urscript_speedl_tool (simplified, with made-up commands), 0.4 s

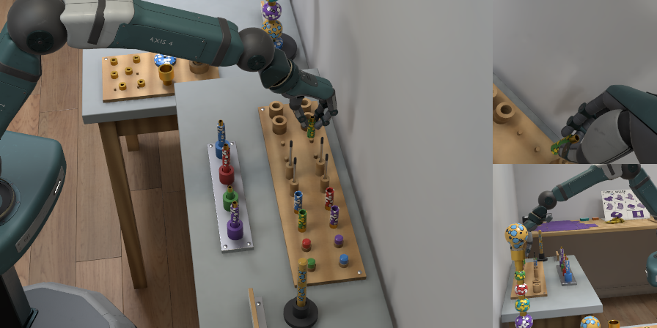R 97 1099 1143, 0 100 0, 98 0 19, 7, tips 15 36 124, 24 57 125, 6 58 125. Base. Camera 1210, -2 73 68, 100 2 0

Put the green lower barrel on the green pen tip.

speedl(in_tool([-0.081, -0.170, -0.099, 0.00, 0.00, 0.16]), a=5)
rq_move(255)
set_thumb([0.000, 0.000, 0.000])
set_index([0.000, 0.000, 0.000])
set_middle([0.000, 0.000, 0.000])
set_base([0.000, 0.000, 0.000])
